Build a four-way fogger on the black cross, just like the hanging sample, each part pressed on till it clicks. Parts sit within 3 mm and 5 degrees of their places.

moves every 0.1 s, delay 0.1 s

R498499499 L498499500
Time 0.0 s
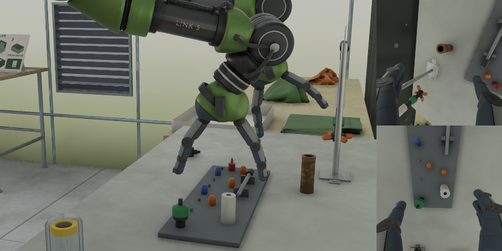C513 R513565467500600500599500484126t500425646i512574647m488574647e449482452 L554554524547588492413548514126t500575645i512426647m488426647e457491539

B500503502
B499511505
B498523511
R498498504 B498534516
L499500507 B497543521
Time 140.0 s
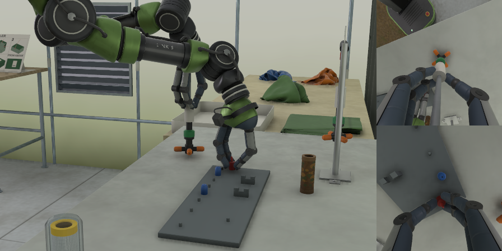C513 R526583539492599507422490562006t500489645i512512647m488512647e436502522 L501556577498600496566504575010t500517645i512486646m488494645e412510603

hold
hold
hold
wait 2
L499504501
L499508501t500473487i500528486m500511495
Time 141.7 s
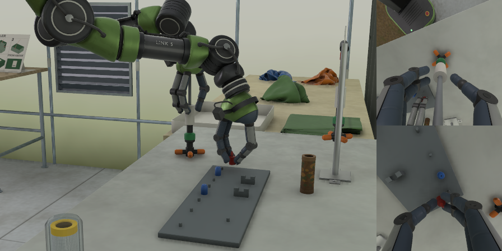C513 R526581539492599507423490562005t500489645i512511647m488511647e436502522 L501559578498600496566504575040t500530645i512472646m488473646e412510604

hold
hold
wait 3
L499497500
L499487500
L499474500
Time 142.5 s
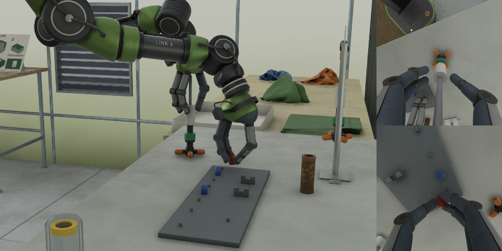C513 R526581539492599507423490562005t500489645i512511647m488511647e436502522 L501558578498600496566504575040t500529645i512472646m488473647e412510604

L499460500
L499450500
L499445500
R499497500 L499444500
R498487500500499500500 L500454503
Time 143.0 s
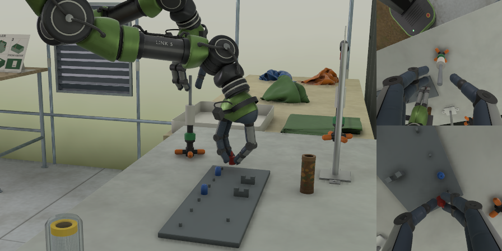C513 R526581539492599507423490562005t500489645i512511647m488511647e436502522 L501539578499600496566504575040t500529645i512472646m488473647e415508602

R498473501501497500500 L502467509
R497456504501495501500 L506478526
R495443506500493501500 L511484544
R492436512500492501500 L515490558
R488434518500491501500 L517494564
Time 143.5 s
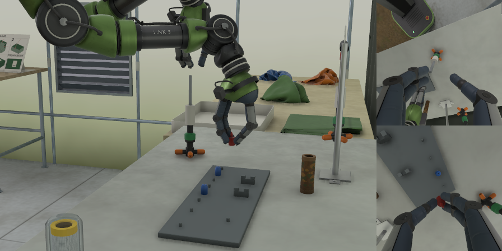C513 R525564540491599507419489557005t500489645i512511647m488511647e432504521 L504529588498600496566504575040t500529645i512472646m488473647e419507605

R484438526500491501500i500493497 L517497566
R480442533500491501500 L517498566
R475450540501491501500 L517499566
R471456546501491501500 L516499564
R469462551501491501500 L514499554
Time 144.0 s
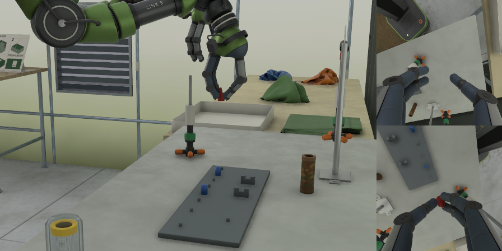C513 R517542554490599506412488546005t500488645i512511647m488511647e430504525 L512529615498600495566505575040t500529645i512472646m488473647e422507613

R468465553500491502500 L510499541
R468468554500491502500 L505499524
R468472553501491501500
R473483544501492501500
R479493532501494501500
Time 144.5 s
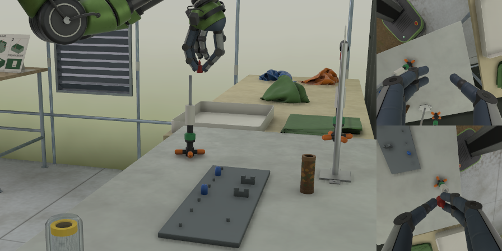C513 R505530575488599505407487535005t500488645i512511647m488511647e428503534 L515529626498600495566505575040t500529645i512472646m488473647e424506617

R487500518
hold
hold
R499500500
hold
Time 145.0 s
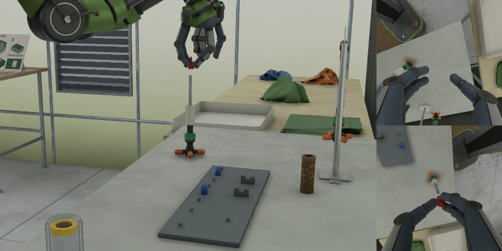C513 R502530580487599505406486532005t500488645i512511647m488511647e427503536 L515529626498600496566504575040t500529645i512472646m488473647e424506617

L499499499
Rt500505499i500493497
hold
L499498498
hold
hold
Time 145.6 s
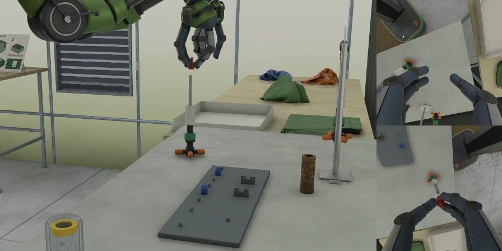C513 R502530580487599505406486532006t500487646i512510646m488511647e427503536 L515529626498600496566504575040t500529645i512472646m488473647e424506617

Rt500507497i500495498
hold
hold
hold
hold
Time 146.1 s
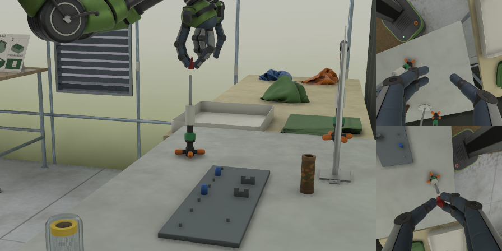C513 R502530580487599505406486532005t500488646i512511646m488511647e427503536 L515529625498600496566504575040t500529645i512472646m488473647e425506617

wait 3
R498502496499500498500
R497505493499500497500
R496509492499500497500
R496511493
R497513496500500498500
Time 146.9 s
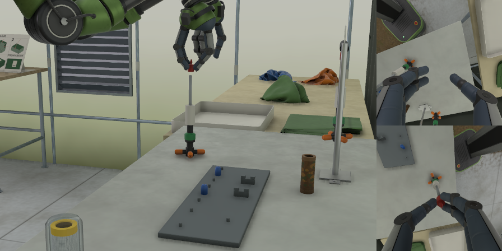C513 R502532579489599504406489532005t500488646i512511646m488511647e425504534 L515529625498600496566504575040t500529645i512472646m488473647e425506617

R498513498
R499511499
R499509499
hold
hold
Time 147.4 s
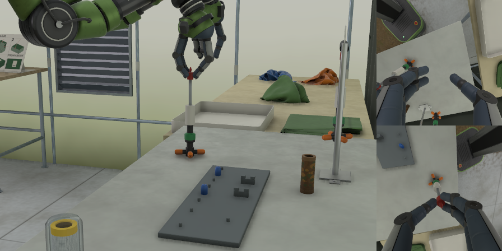C513 R501537578491599504406490532005t500488646i512511646m488511647e423505533 L515529625498600496566504575040t500529645i512472646m488473647e425506617

hold
R499500499t500508497i500493497m500494497
Rt500507497i500494498m500494498
R499499499t500502499i500498499m500498499
Rt500499500i500501500m500501500
Rt500498500i500502500m500502500
Rt500497500i500504500m500504500
Rt500496500i500505500m500505500
Rt500493500i500508500m500508500
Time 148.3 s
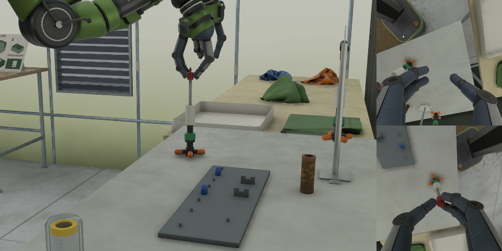C513 R501537578491599504406490532011t500485646i512513646m488513647e423506533 L515529625498600496566504575040t500529645i512472646m488473647e425506617

Ri500506500m500506500
hold
Rt500499500i500501500m500501500
hold
R499494499
R498489499
